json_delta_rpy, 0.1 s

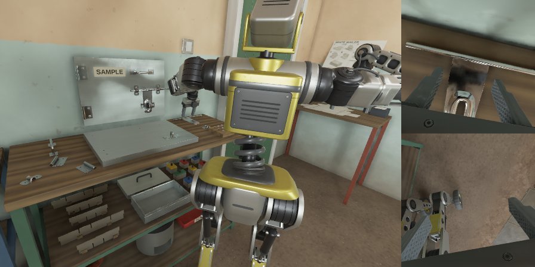R 293 -362 255, 0 0 -100, 0 -100 0, 110. L 606 427 38, 15 22 -96, 82 -57 0, 70. Base. Camera -635 21 415, 90 23 -36, 27 -96 6

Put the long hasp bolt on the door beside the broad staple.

{"left": {"position": {"x": 1.3, "y": -0.4, "z": -8.9}}}
